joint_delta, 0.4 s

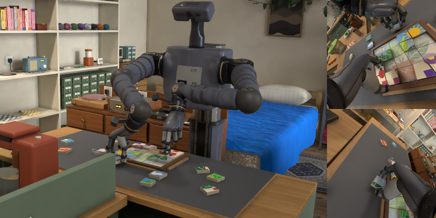R joints 84 -6 -101 46 -102 112 -25, 585 -45 42, 0 0 -100, -24 -97 0, 36, tips 15 23 124, 24 74 125, 7 74 124, -10 40 59, -21 40 54. L joints 79 28 -95 132 49 -103 113, 386 65 58, -12 1 -99, -97 -20 12, 62, tips 15 -8 124, 24 -86 125, 6 -85 125, -10 -41 62, -21 -39 56. Torso joints 695. Base. Camera 1718 781 540, -85 -48 -22, -50 87 3

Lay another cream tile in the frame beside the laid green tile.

R561672460780430430403485t501513498i500493499m499493499r500501498l500500498 L603520428357659450764501t500500500i500500500m500500500r500501504l500500502 T497 B500500500
